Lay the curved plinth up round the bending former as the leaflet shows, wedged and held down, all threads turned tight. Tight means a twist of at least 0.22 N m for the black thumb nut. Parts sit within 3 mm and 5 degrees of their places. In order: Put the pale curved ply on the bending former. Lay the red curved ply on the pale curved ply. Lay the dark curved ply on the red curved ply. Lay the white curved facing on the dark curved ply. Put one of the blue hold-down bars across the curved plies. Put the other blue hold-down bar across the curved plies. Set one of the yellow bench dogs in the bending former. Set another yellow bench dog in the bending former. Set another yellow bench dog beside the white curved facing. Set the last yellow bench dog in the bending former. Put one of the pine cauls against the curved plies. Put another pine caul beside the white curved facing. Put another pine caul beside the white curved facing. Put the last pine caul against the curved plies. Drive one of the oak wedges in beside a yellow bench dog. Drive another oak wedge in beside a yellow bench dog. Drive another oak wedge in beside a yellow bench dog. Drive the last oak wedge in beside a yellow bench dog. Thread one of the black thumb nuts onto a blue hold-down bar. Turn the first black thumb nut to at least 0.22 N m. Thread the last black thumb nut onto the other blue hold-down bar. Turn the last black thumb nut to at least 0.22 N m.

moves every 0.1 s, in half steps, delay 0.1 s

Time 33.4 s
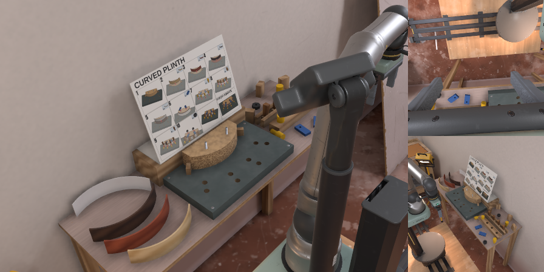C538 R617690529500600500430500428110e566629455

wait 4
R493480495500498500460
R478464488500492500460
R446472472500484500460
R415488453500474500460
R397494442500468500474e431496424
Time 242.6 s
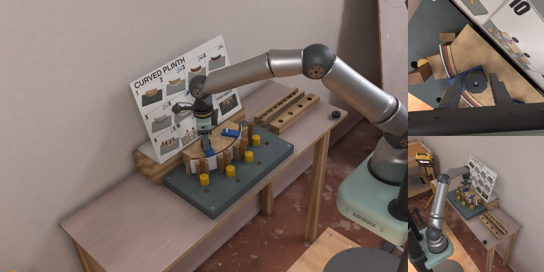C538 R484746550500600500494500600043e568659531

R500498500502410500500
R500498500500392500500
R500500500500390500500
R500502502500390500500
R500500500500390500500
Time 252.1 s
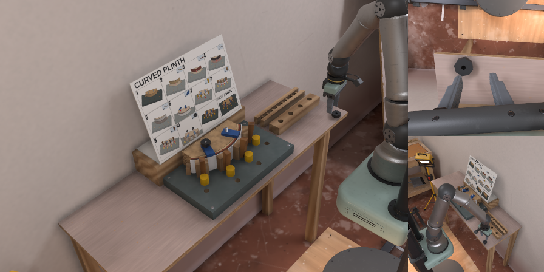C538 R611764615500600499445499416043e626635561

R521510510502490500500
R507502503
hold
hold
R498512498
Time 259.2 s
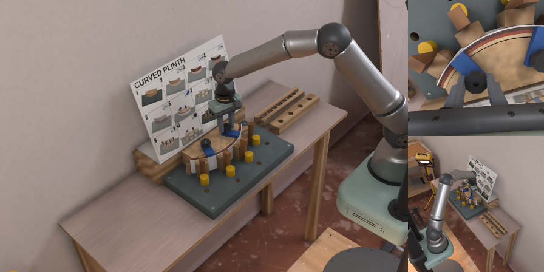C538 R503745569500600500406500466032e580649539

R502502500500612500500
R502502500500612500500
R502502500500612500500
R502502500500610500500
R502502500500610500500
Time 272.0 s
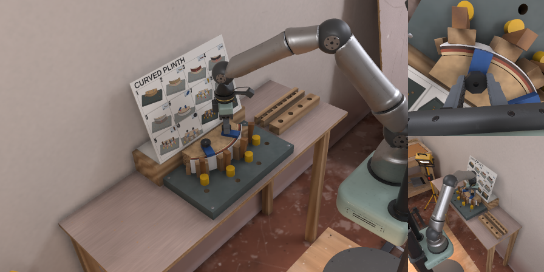C538 R503745569500600500481500402032e582649546

R502502500500612500500
R502502500500612500500
R502502500500612500500
R502502500500612500500
R500502500500610500500
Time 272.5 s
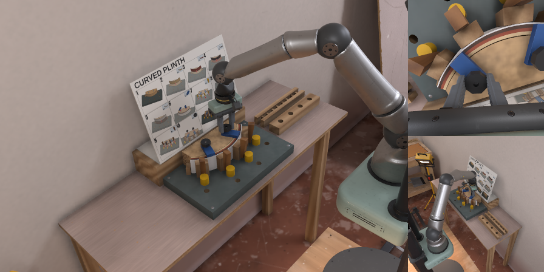C538 R503745569500600500405500469032e580649539

R500502500500610500500
R500502500500612500500e488506465
R500502500500612500500
R500502500500612500500
R500502500500612500500
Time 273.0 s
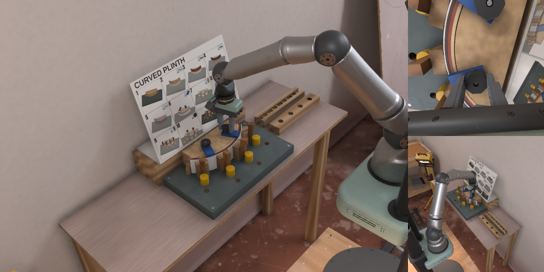C538 R503745569500600500427500568032e577651530

R500502500500586500500
R500502500500540500500
hold
hold
R500502500500500500511
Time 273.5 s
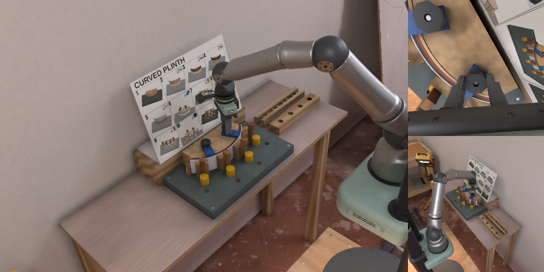C538 R503745569500600500469500595032e576652527

hold
hold
hold
R500500500500492500500
R500500500500452500500
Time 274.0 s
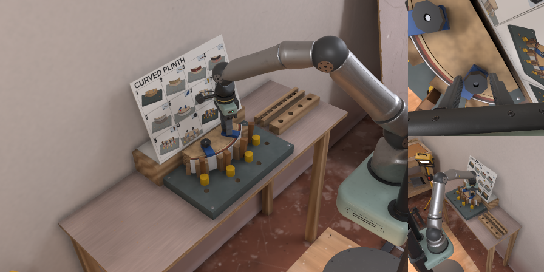C538 R503746569500600500468500595043e576652527

R500500500500410500500
R502500500500392500500
R500500500500388500500
R500498500500388500500
R500500500500388500500
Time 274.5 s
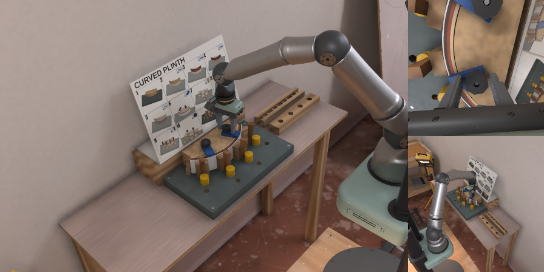C538 R503746569500600500406500535043e578650535

R500500500500388500500
R500500500500388500500
R500498500500388500500
R500500500500388500500
R500500500500388500500
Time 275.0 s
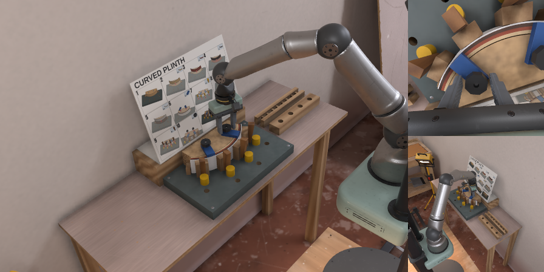C538 R503746569500600500424500435043e581649543

R500500500500388500500
R500500500500390500500
R500500502500390500500
R500500502500388500500
R502500500500388500500
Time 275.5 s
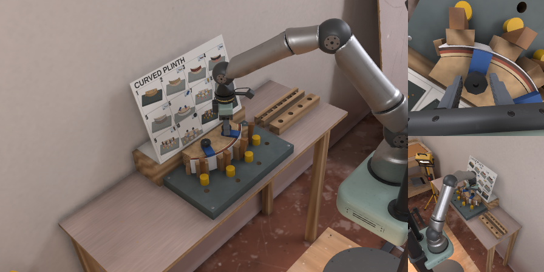C538 R503746569500600500521500402043e583650550

R500500500500388500500
R500500500500388500500
R500500500502388500500
R500500500502390500500
R500500500500390500500e504506521
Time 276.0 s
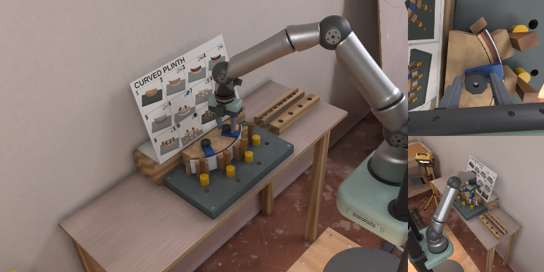C538 R503746569500600500596500472043e585651558

R500500500500396500500
R500500500500434500500
hold
hold
R500500498500500500500
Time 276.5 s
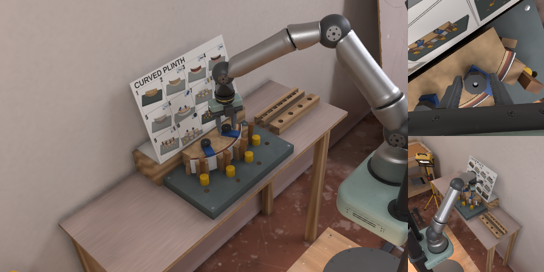C538 R503746569500600500595500531043e586652561

hold
R500500500500500500460
R500500500500500500460
R500500500500500500467
hold
R500500500500508500500
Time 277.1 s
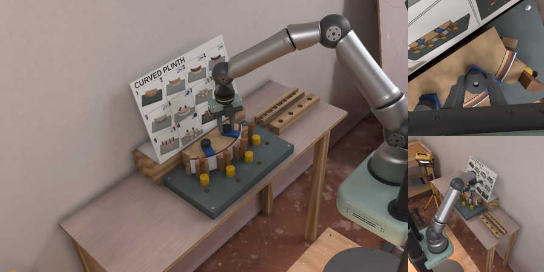C538 R503746569500600500595500532032e586652561

R500500500500548500500
R500500500500590500500
R500500500500608500500
R502500500500612500500
R502500500500612500500
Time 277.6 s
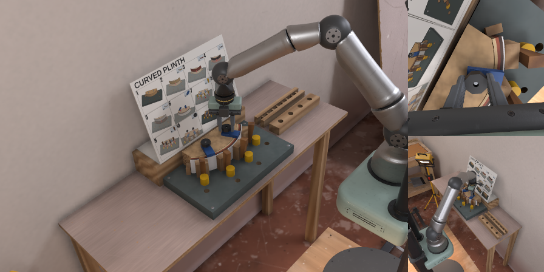C538 R503746569500600500594500465032e584651555

R502500500500612500500
R502502500500612500500
R502502500500610500500
R502502500500612500500
R502502500500612500500
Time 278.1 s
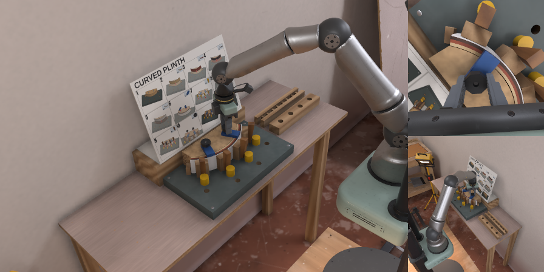C538 R503746569500600500515500401032e582650548

R502502500500612500500
R502502500500610500500
R502502500500612500500
R502502500500612500500
R502502500500612500500
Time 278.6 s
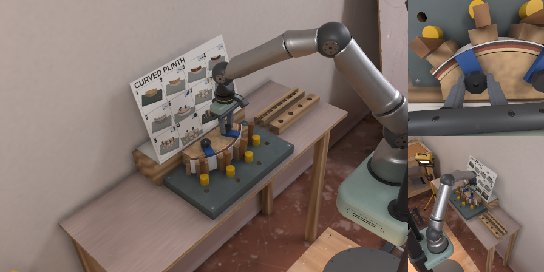C538 R503746569500600500420500439032e580650541

R500502500500610500500
R500502500500610500500
R500502500500612500500
R500502500500612500500
R500502500500612500500
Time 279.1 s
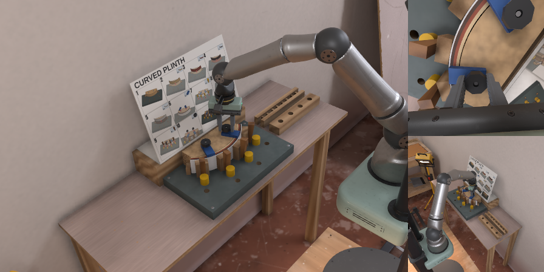C538 R503746569500600500408500540032e578651533

R500502500500612500500
R500502500500612500500
R500502500500612500500
R500502500500604500500
R500502500500564500500
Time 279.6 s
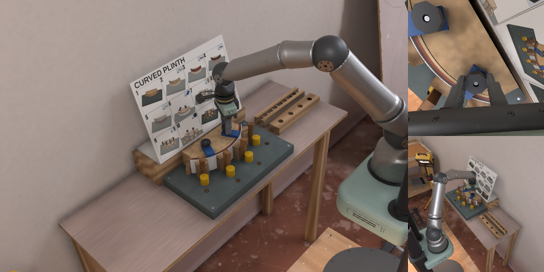C538 R503746569500600500490500600032e575653526

hold
hold
R500502500500500500500
hold
R500502500500500500511
hold
